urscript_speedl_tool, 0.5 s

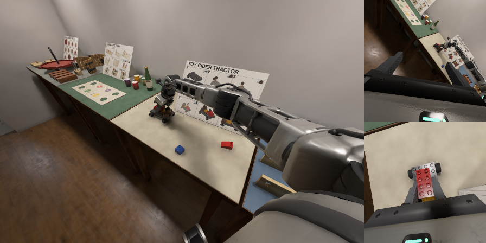R -130 400 585, -42 87 27, 55 1 84, 31. L -498 80 -3, 17 44 88, 91 -40 2, 110. Base. Head -26 40. Camera 452, 0 65 76, 100 0 0

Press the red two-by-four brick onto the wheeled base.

speedl(in_tool([0.001, 0.000, -0.001, 0.00, 0.00, 0.00]), a=5) # right
rq_move(159) # right
speedl(in_tool([0.000, 0.000, 0.000, 0.00, 0.00, 0.00]), a=5) # left
rq_move(0) # left
set_base([0.000, 0.000, 0.000])
set_head([0.00, 0.00])
